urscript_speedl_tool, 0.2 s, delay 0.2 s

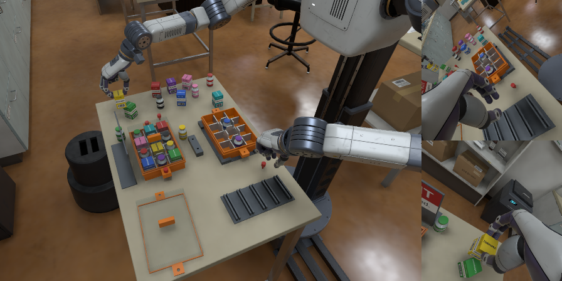R -333 627 837, -3 100 0, -94 -3 -34, 30, tips 15 26 124, 24 70 125, 7 71 125, -9 40 59, -21 40 54. L 180 608 507, 0 100 0, 35 0 -94, 16, tips 15 -32 125, 24 -62 126, 6 -62 125, -10 -40 66, -21 -39 59. Base. Camera 761, 0 72 69, 100 0 0

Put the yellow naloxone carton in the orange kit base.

speedl(in_tool([0.163, -0.220, -0.036, 0.00, 0.00, 0.00]), a=5) # right
rq_move(215) # right
set_thumb([0.005, 0.000, 0.001]) # right
set_index([0.000, 0.000, 0.000]) # right
set_middle([0.000, 0.000, 0.000]) # right
set_ring([-0.005, 0.005, -0.002]) # right
set_little([0.000, 0.000, 0.000]) # right
speedl(in_tool([0.000, 0.000, 0.000, 0.00, 0.00, 0.00]), a=5) # left
rq_move(213) # left
set_thumb([0.000, 0.000, 0.000]) # left
set_index([0.000, 0.000, 0.000]) # left
set_middle([0.000, 0.000, 0.000]) # left
set_ring([0.000, 0.000, 0.000]) # left
set_little([0.000, 0.000, 0.000]) # left
set_base([0.000, 0.000, 0.00])
